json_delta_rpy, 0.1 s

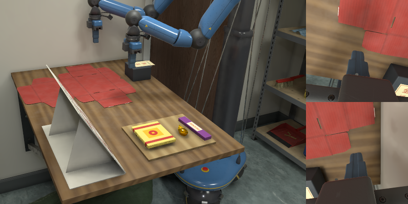R 591 -375 162, 0 0 -100, 10 -99 0, 0. L 546 66 162, 2 0 -100, 10 -99 0, 0. Base. Camera 1132 1492 738, -40 -80 -44, -90 42 5

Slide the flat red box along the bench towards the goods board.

{"right": {"position": {"x": -0.1, "y": 0.1, "z": -8.7}}, "left": {"position": {"x": 0.0, "y": 0.0, "z": -8.5}}}
